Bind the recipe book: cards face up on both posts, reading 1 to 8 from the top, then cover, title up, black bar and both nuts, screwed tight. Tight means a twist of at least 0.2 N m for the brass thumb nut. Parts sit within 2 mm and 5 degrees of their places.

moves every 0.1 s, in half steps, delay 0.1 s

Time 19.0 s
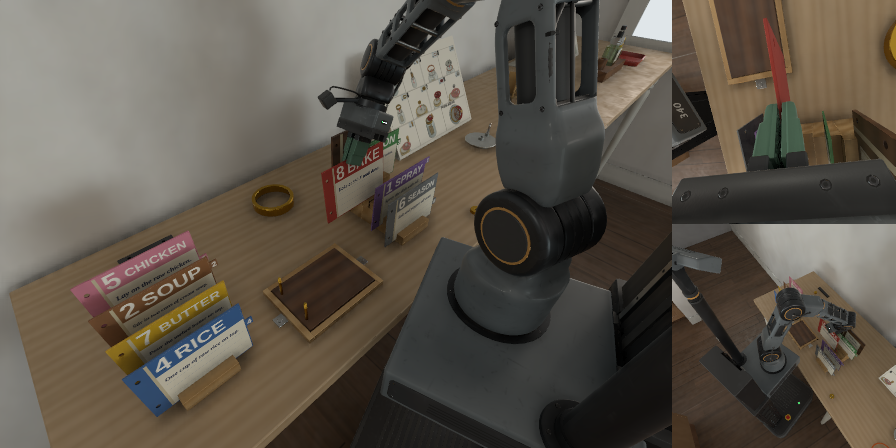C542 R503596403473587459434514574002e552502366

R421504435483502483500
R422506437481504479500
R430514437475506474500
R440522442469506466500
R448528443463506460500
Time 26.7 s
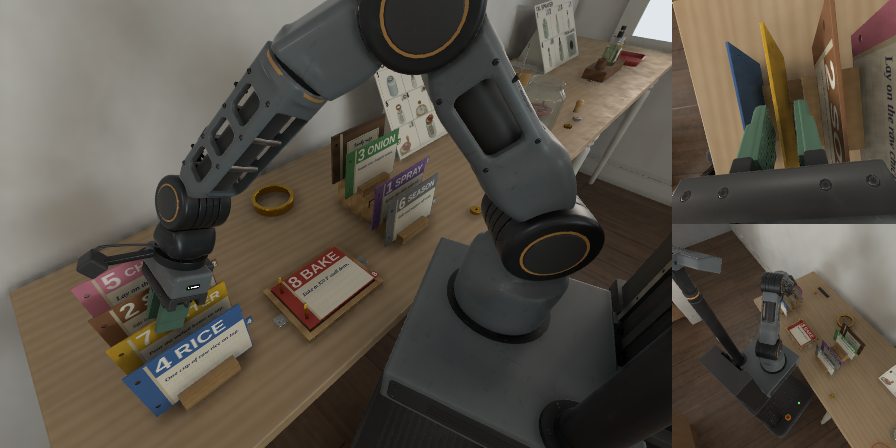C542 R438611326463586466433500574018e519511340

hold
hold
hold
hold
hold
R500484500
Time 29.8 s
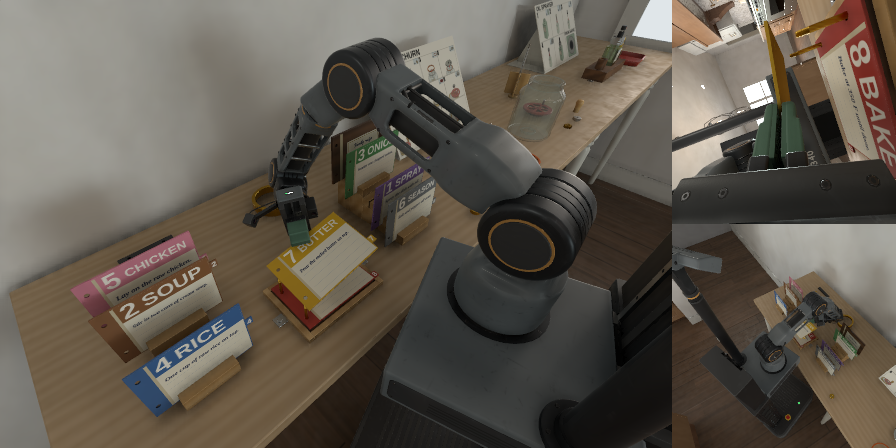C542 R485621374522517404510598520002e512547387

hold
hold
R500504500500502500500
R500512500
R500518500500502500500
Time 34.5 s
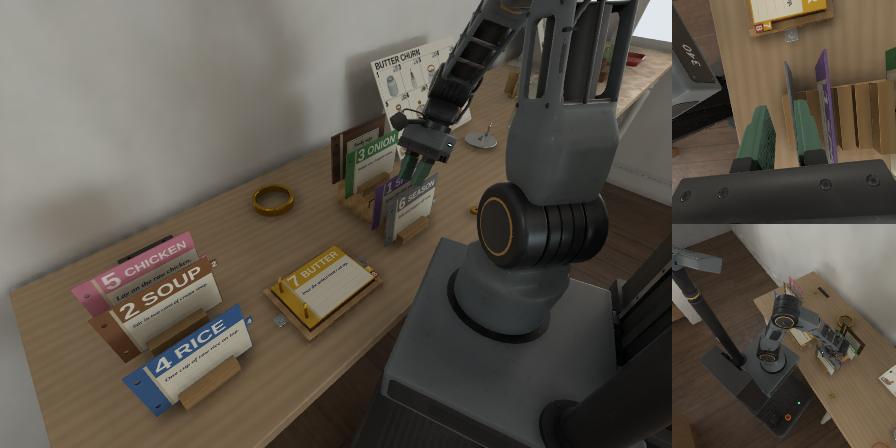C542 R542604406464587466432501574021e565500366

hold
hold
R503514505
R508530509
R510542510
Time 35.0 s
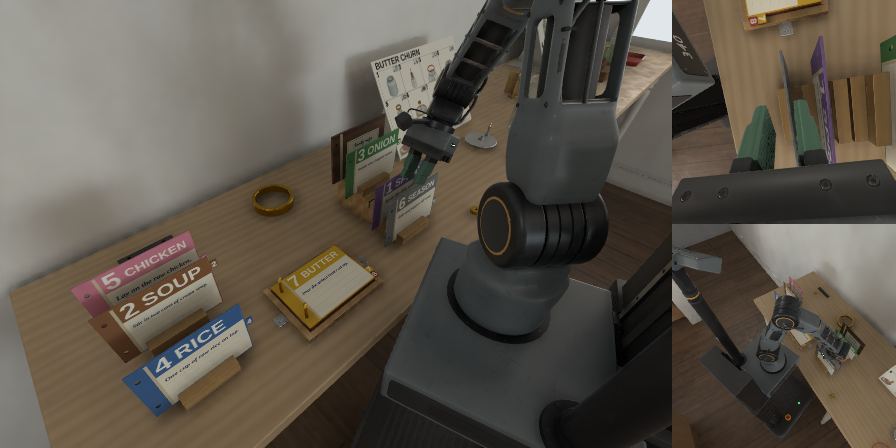C542 R543607407463587467432500573021e565501369

R508544509
R506538505
R504526502500502500500
R500512500
R499504498
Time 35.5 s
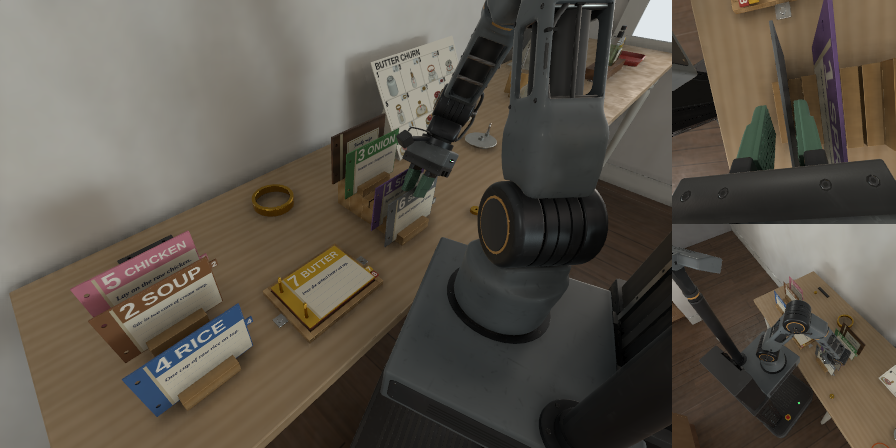C542 R545616409463587466433500574021e565505376

hold
R500500500500500500478
hold
hold
hold
hold
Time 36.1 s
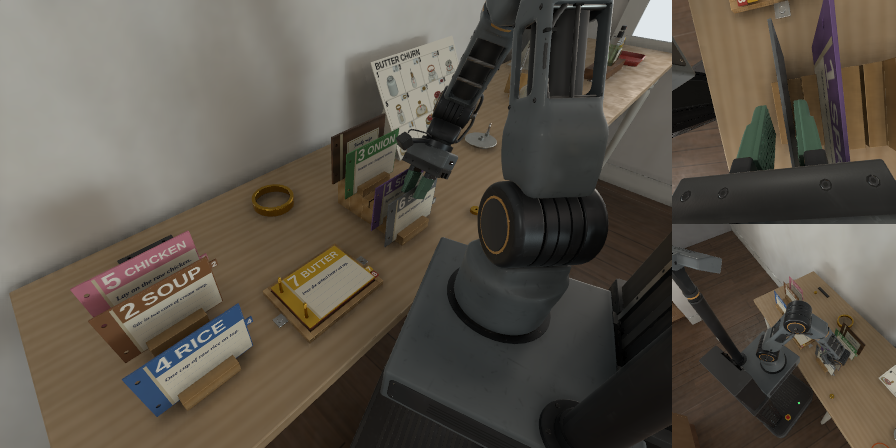C542 R545616408463587466433500574014e565505376

hold
hold
hold
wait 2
R500482500
R498464497
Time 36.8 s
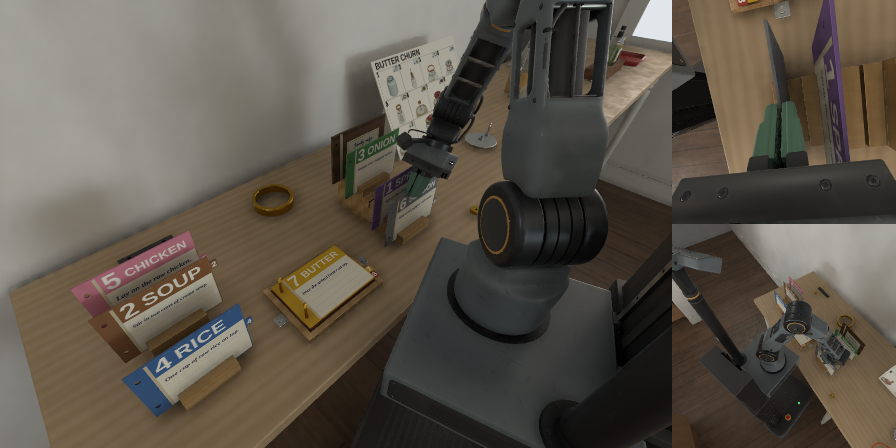C542 R545615408463587466433500574002e565504375

R485448486499500498500
R470440474498500497500
R452440458498500497500
R438446446495500496500
R429458440491500494500
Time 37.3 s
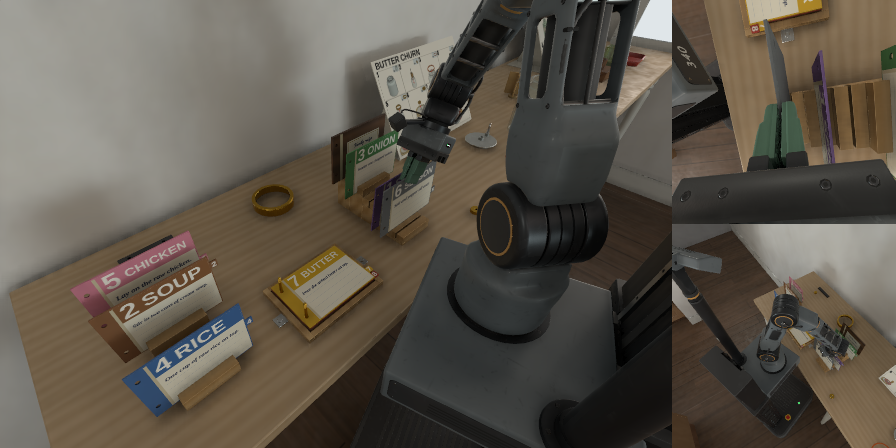C542 R537602401465587466433502574002e563498358

R422470437489502491500
R420486437489502488500
R416496434488502486500
R414502436484504484500
R417506440480504482500
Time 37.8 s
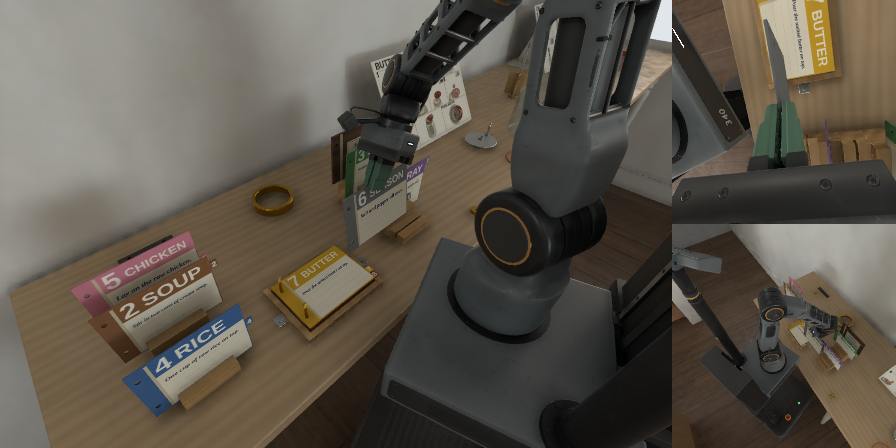C542 R515596384475587457435517574002e558497352

R418512448475504474500
R419518454469506466500
R421524463464506459500
R426528471460506457500
R444536483459508455500
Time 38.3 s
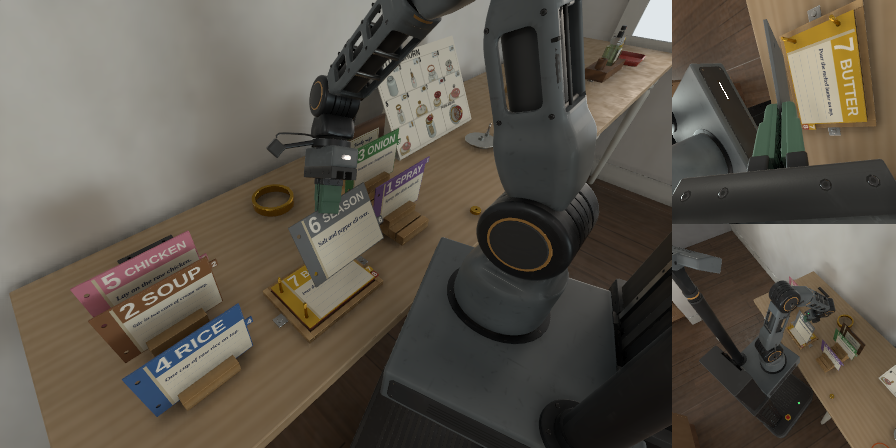C542 R494600372498576435449555567002e537506364

R463544492458508454500
R478550503459508455500
R488554511461508454500
R495556513461508454500
R496554512462508456500
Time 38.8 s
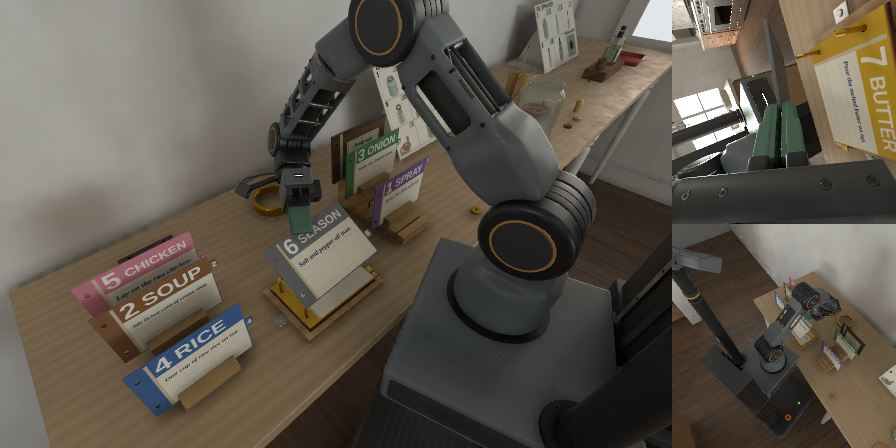C542 R486612372518543411485590541002e517531381

R494544509468506464500
R496532508476504473500
R498518504488502486500
hold
hold
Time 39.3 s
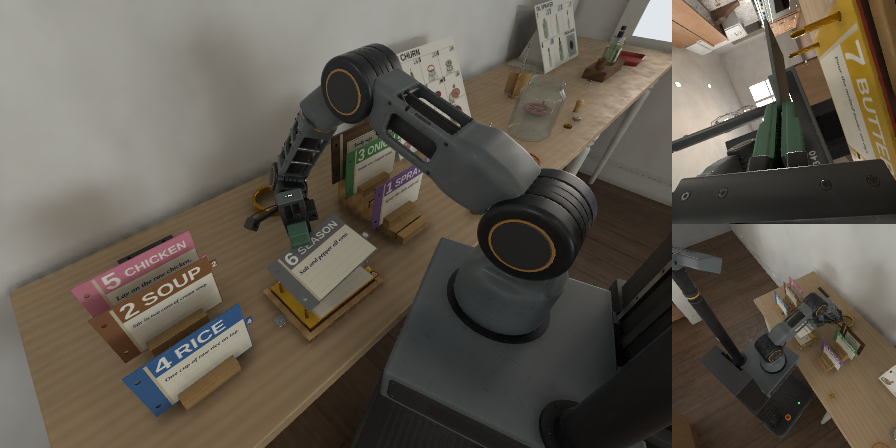C542 R485621374522517404510598519002e512547387

R502498499500500500500
R500500500
R500506500
R500510500500502500500
R501516502
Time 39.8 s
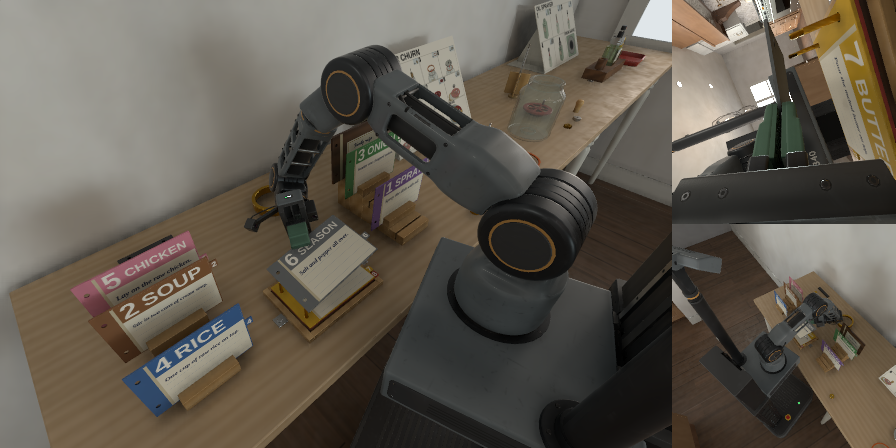C542 R485622374522517404510598519002e512547387

R501522502
R500526500499500503500
R500528500497500507500
R502532499494500509500
R501536502494500512500
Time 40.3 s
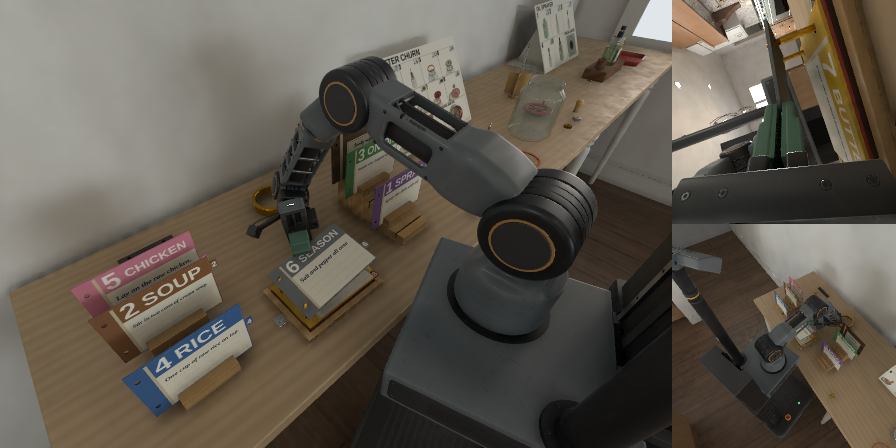C542 R485629374521516404507598518002e510554389

R501532502495500511500
R500522500497498509510
R502512499499498506507
hold
R500500500
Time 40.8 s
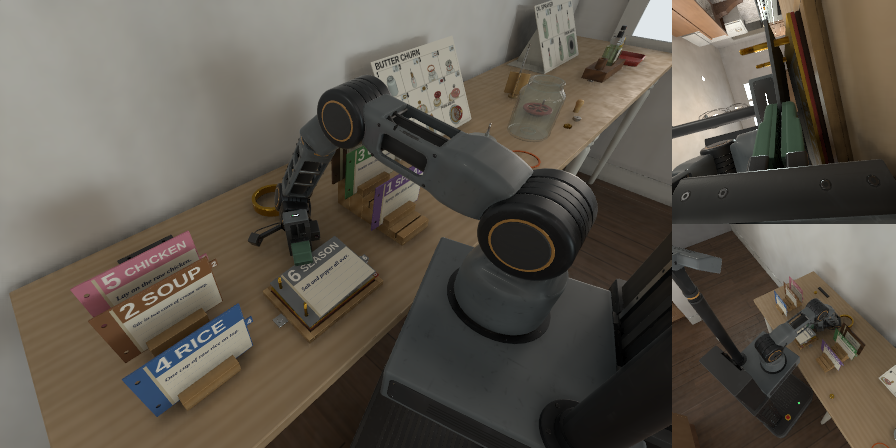C542 R485635374521514403499599515002e510559390

hold
hold
hold
hold
R488504511505494504500
R480508524510486510500
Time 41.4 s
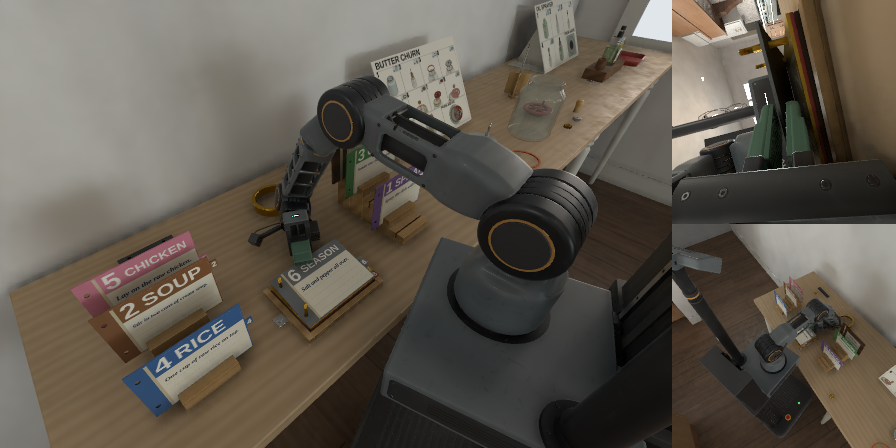C542 R484635375522516404498599516008e509559389

R489508530511482512500
R504502531511480512500
R522498538511478512500
R530496543510476515500
R514482531510484515500
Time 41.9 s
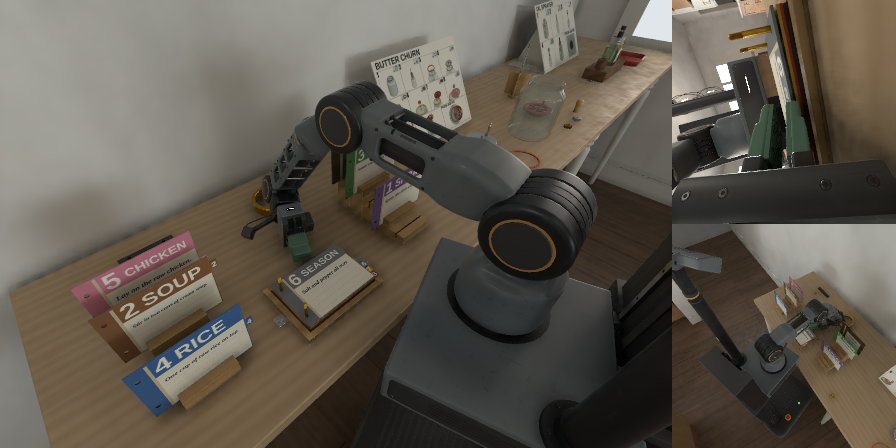C542 R485636383536528411484596523008e510560390

R493464515513494515513
R481440504515500519500
R476420500517502525500
R475406495518502526500
R477402494519502524500
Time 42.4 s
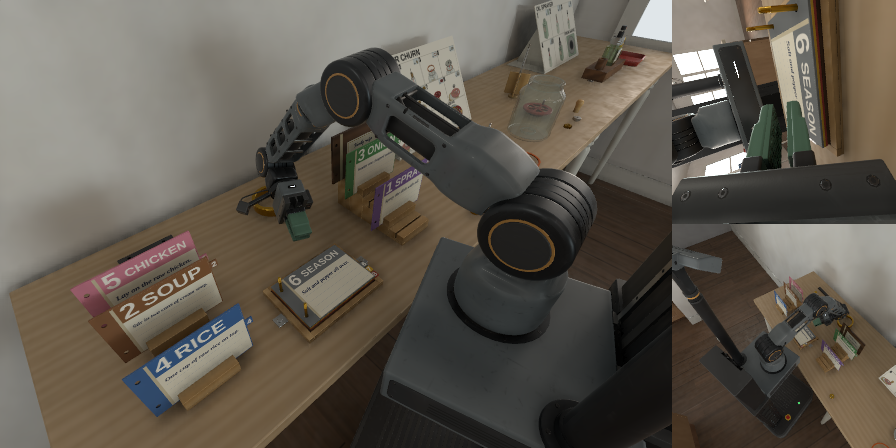C542 R482618386531549418464586537021e514539384

R478404493519504524500
R474404491517504525500
R467414484518504526500
R456426475522504528500
R441438463524504532500
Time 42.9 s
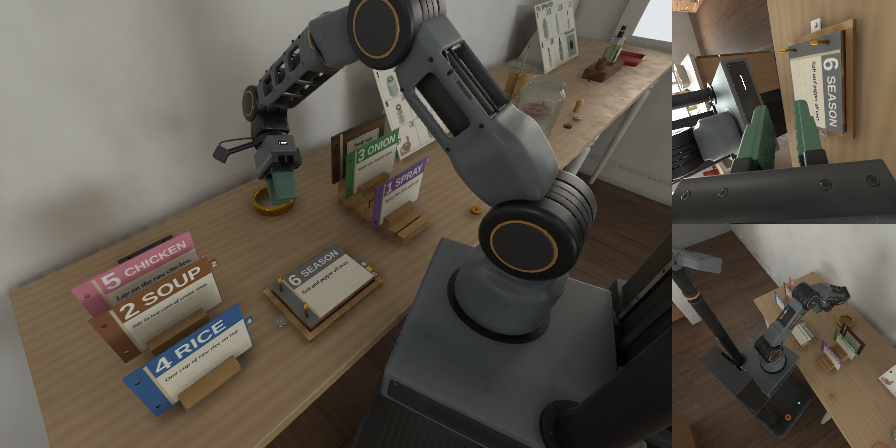C542 R475597383516567427449569552021e523518372

R426452454527504535500
R419466447527504535500
R420474444526504533500
R422486440521504530500
R420498437518504526500
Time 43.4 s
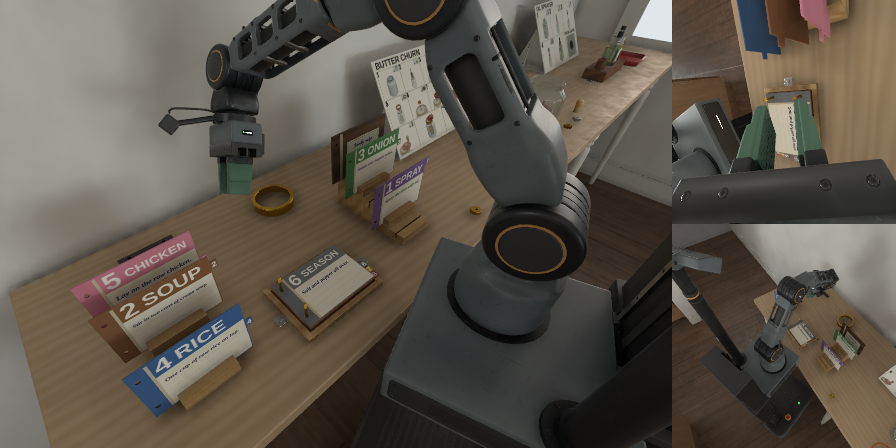C542 R455586369490584446434535567021e527509359

R418506435518504522500
R419508432518504522500
R421508431516504523500
R424508436515504521500
R436508447513502518500
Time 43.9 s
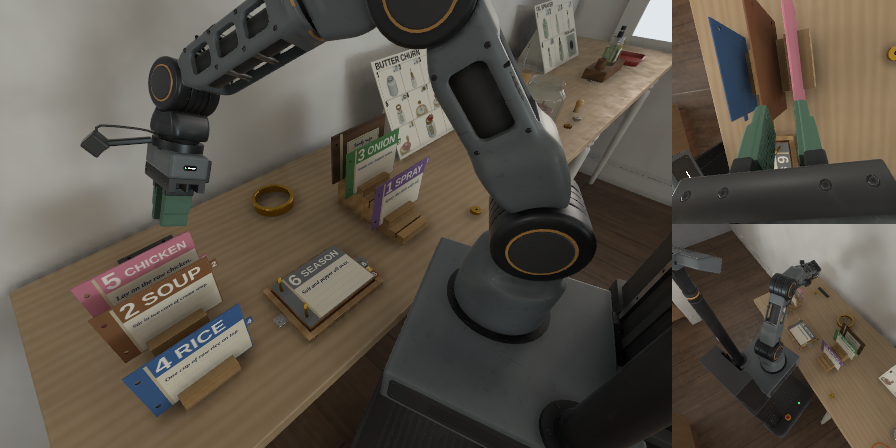C542 R433587352471587461432510572021e521511349

R453506460509502513500
R475504478506502508500
R491504494
hold
hold
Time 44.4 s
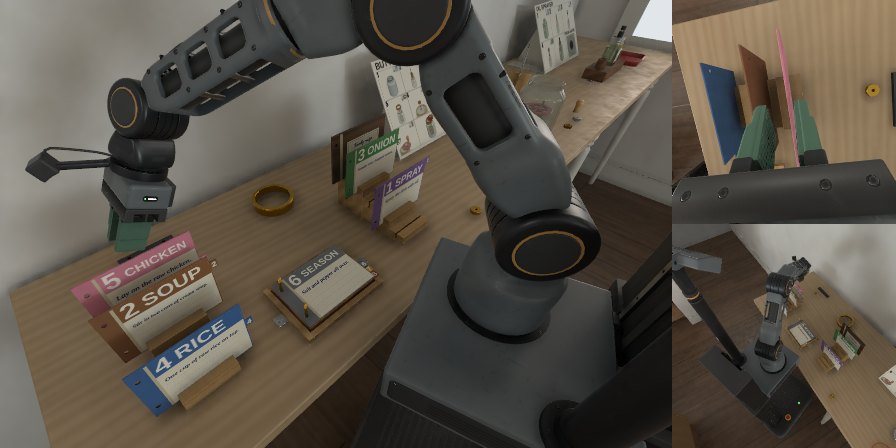C542 R424588344463587466432500574021e519512347

hold
hold
R496514498
R492530491
R490540490
R492544491
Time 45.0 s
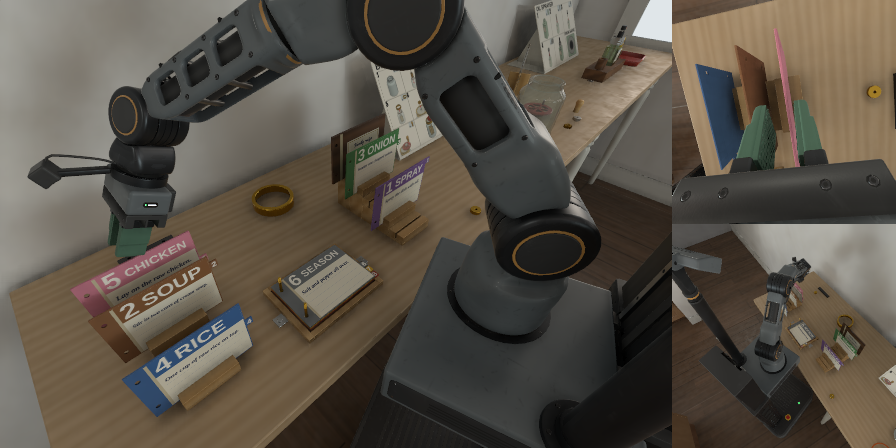C542 R423594343463587466432500574021e516514347

R497538495
R499526498
R500512500
hold
hold
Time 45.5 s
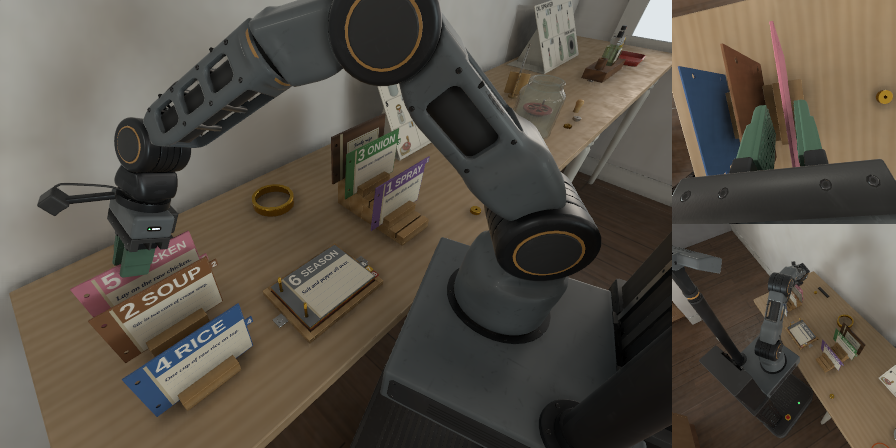C542 R422600342463587466432500574021e514516347

R501500502500500500478
hold
hold
hold
hold
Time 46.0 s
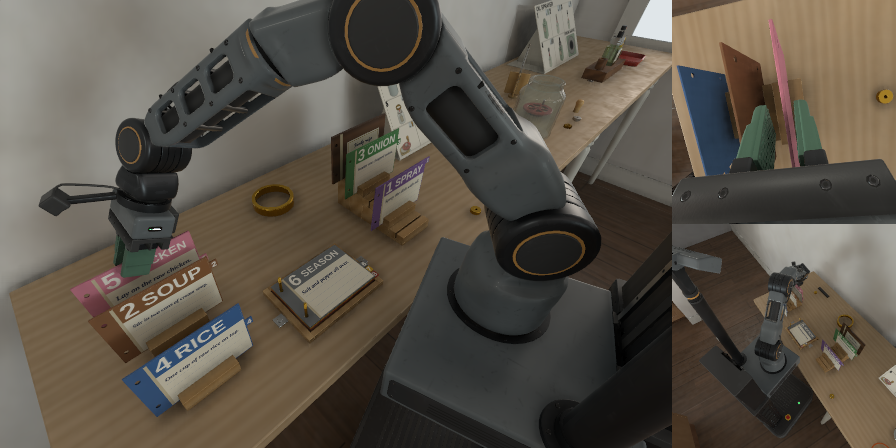C542 R423600343463587466432500574015e514516347

hold
hold
hold
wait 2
R500484500
R502468503
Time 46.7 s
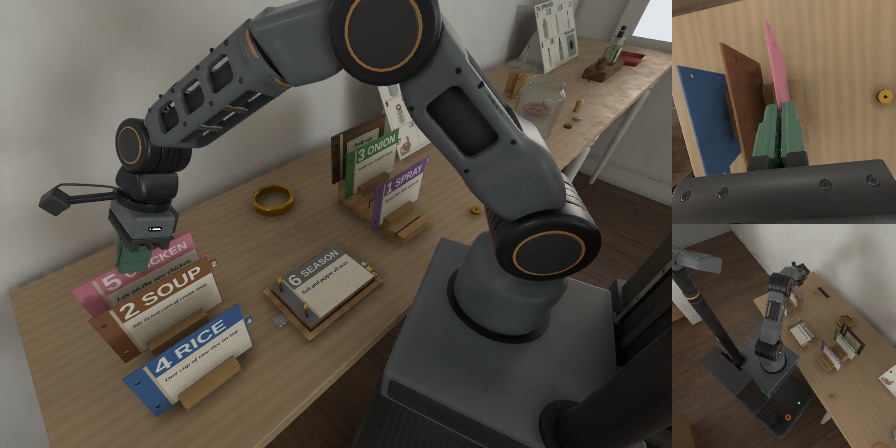C542 R423599343463587466432500574002e514516347

R515458514499500498500
R530460530498500497500
R550470551495500496500
R564484565494502495500
R570494573493502490500
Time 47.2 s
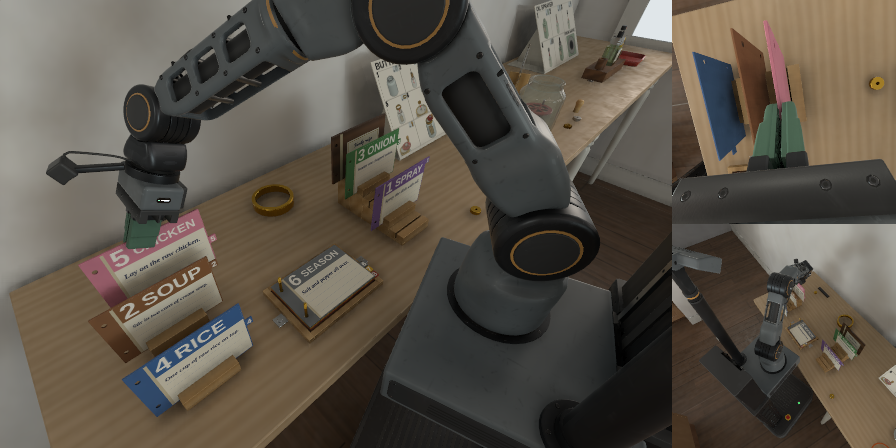C542 R431590351465586464433503574002e523510350

R572498576491502487500
R571500578488502486500
R571502578487502485500
R570506573485502481500
R569512569481502476500
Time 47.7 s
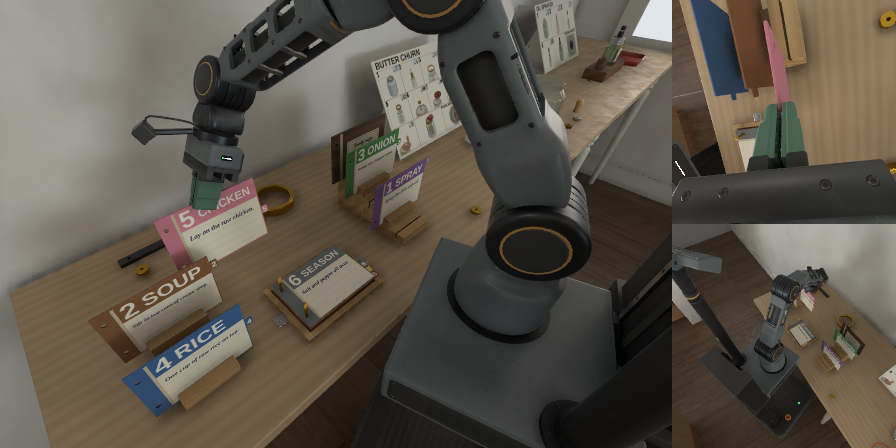C542 R450590371474586456436518574002e529508359

R569522554474504469500
R569532540469504463500
R565540528463504457500
R562544520461506454500
R555550506461506454500
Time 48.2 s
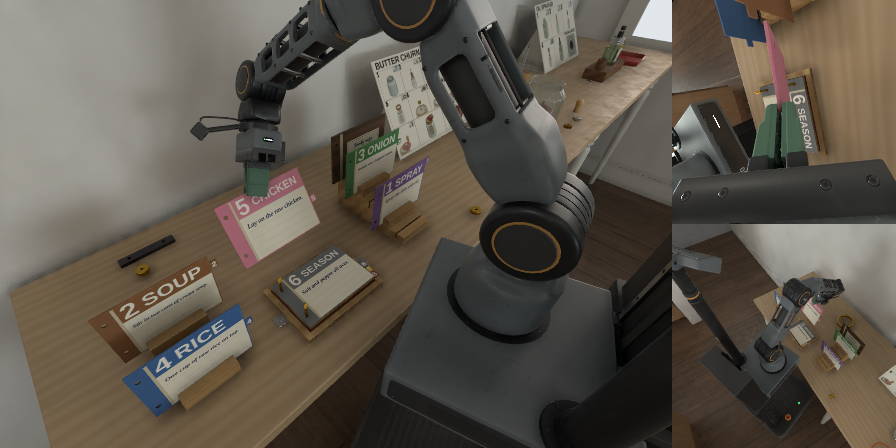C542 R470599383501572431454562564002e524517372

R546552490462506456500
R538556478461506454500
R533558474462506456500
R534560472462506456500
R529554472463506457500
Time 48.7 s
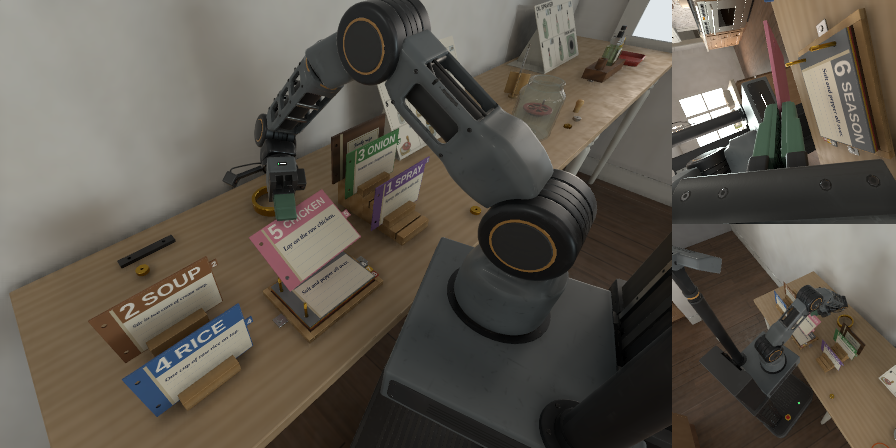C542 R480612378518542411486591540002e515535383

R526546477468506464500
R519534485477504474500
R510518490488502486500
R502506496
hold
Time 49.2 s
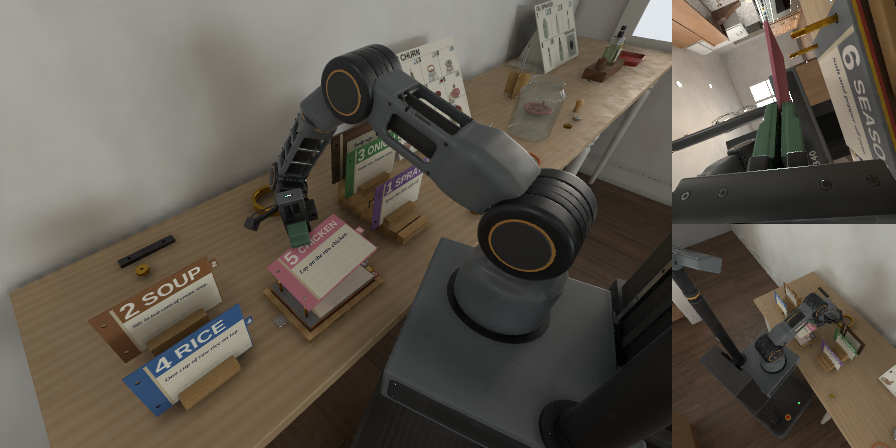C542 R485621374522516404510598519002e512547387

hold
R500504500
R500510500
R500518500
R500522500
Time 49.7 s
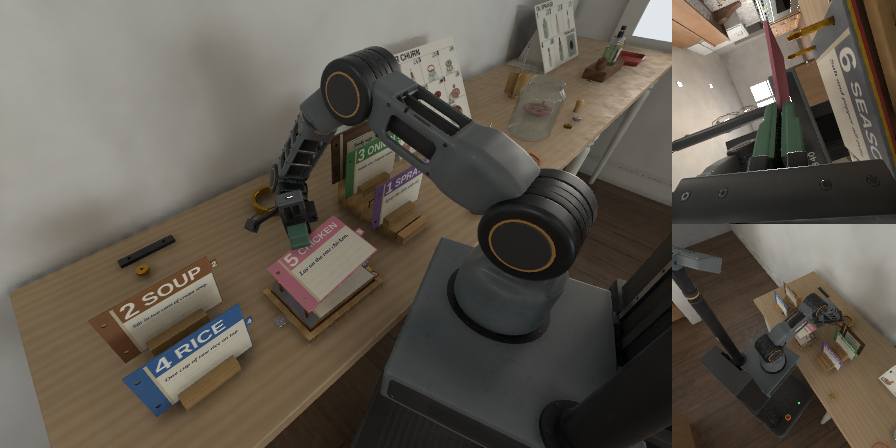C542 R485623374522516404510598519002e511548387

R500524500499502503500
R500528500496500505500
R503532501494500509500
R501534502495500513500
R500530500495498513500
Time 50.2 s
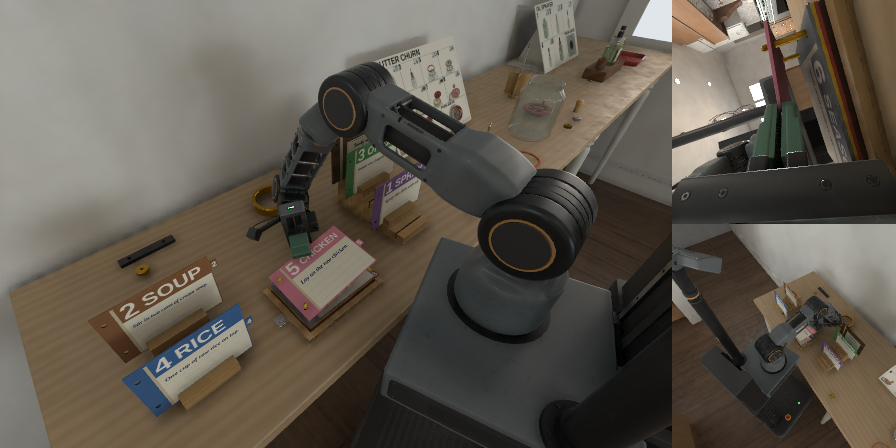C542 R485632374521515403503599516002e510556389

R500522500495498511510
R502512499496500505507
hold
R500500500
hold
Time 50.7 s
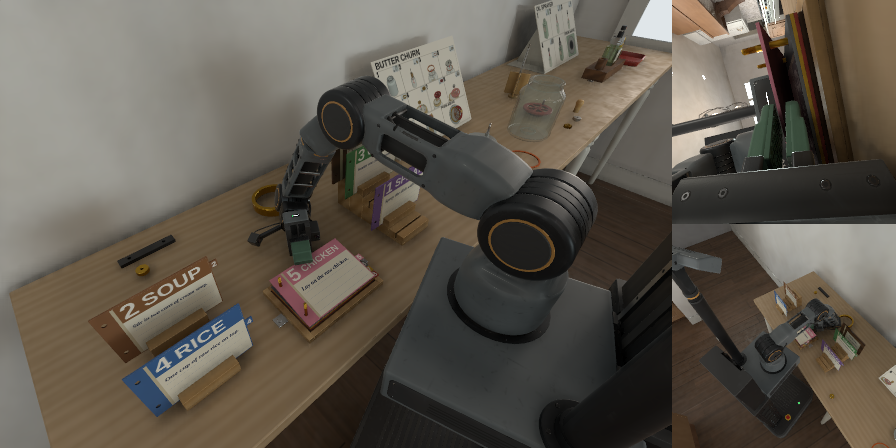C542 R485635374521513403499599513012e510559390

hold
hold
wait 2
R489504512505492507500
R480508524511484512500
R488506528512482511500
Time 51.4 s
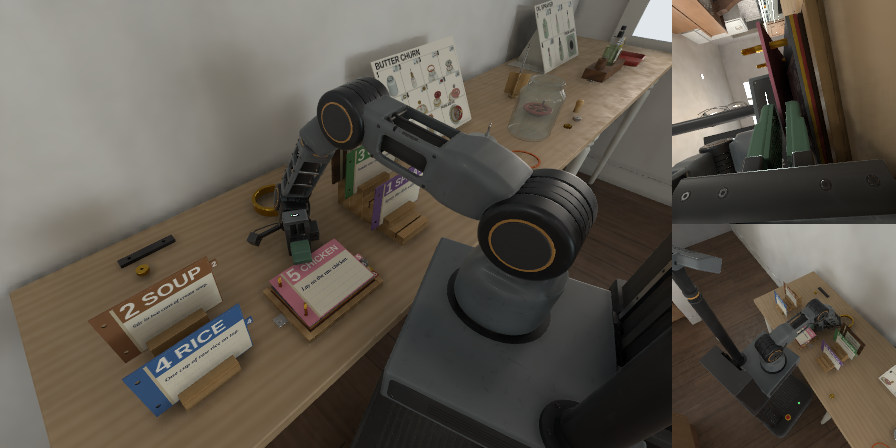C542 R483635377526518405494598517008e509561389

R506500530510482510500
R523498537509478513500
R528496541510476515500
R515482529513484515500
R498464508515494519513
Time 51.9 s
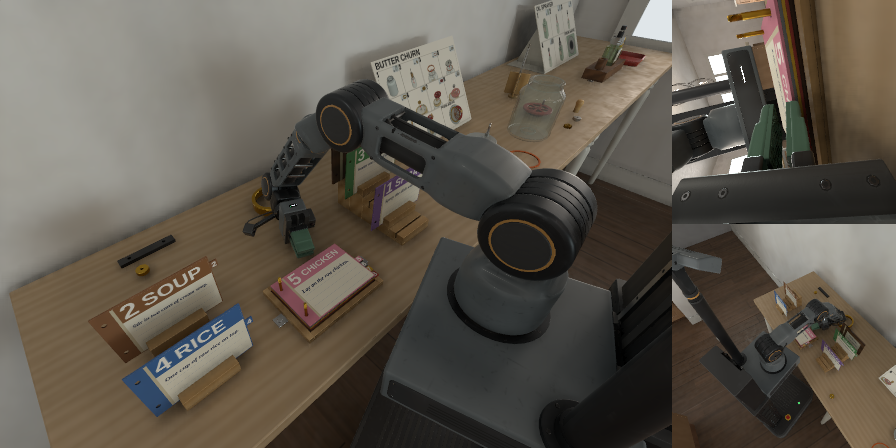C542 R487635385539529413480595523008e510557389

R494444485519500524500
R497428468523504530500
R503418454526506533500
R507418447526504533500
R503426437527504535500
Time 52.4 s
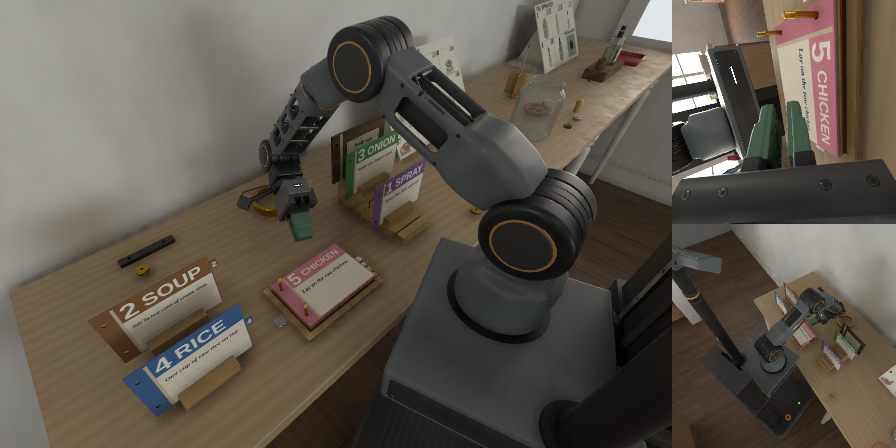C542 R486618378526555421458580542019e519526378

R494436429527506535500
R482452418526506533500
R472464407526504533500
R465474407526504533500
R457480410523506533500
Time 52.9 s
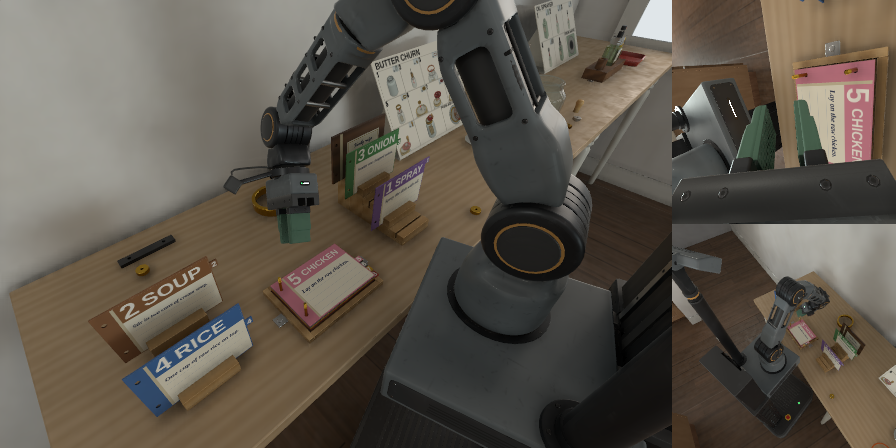C542 R482604356502578438438550561021e534504355

R444490415521506530500
R430498420518504526500
R422504425516504523500
R418508428516504523500
R415508427516504523500
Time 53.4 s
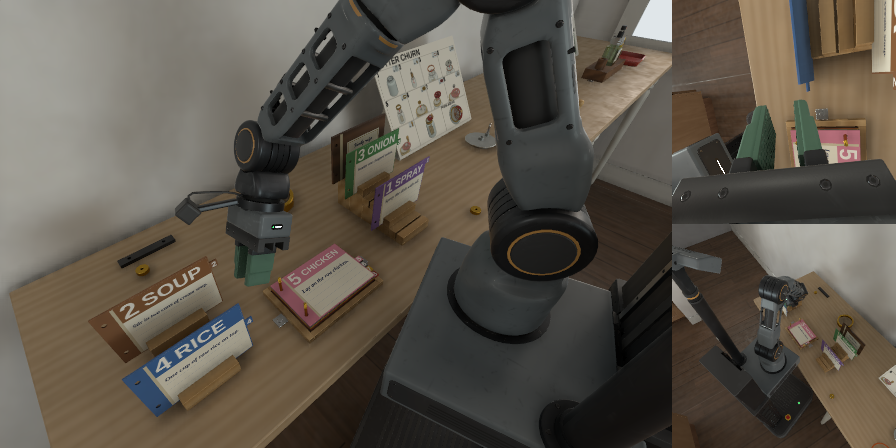C542 R465603335479586454432521570021e535502344

R418508430516504523500
R433506442513504518500
R450504457509504513500
R471502476506502508500
hold
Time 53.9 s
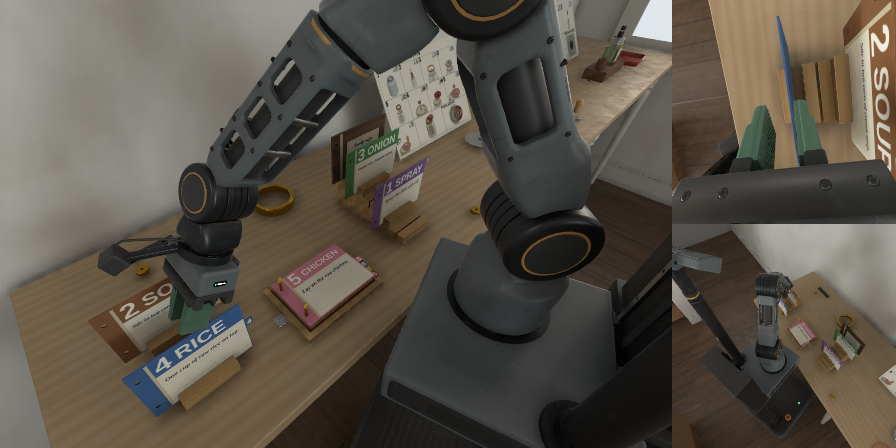C542 R448604320464587466432501573021e529505337

hold
hold
R495516496
R490532492
R489542491
